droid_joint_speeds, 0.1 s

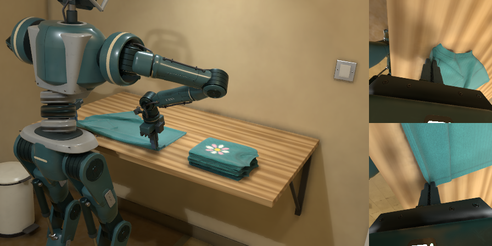R joints 72 60 -124 139 -152 70 8, 265 -218 830, 25 -1 -97, 97 -1 25, 3. L joints 71 60 -123 140 -152 70 8, 263 216 830, 25 1 -97, 97 1 25, 4. Torso joints 444. Base. Camera -1128 -1087 1544, 83 44 -35, 49 -87 7

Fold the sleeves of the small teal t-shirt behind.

[0.00, -0.02, -0.01, -0.04, 0.13, -0.04, -0.05, 0.99, -0.08, 0.03, 0.07, -0.03, 0.12, -0.03, -0.09, 0.99, 0.012, 0.000, 0.000, 0.00]
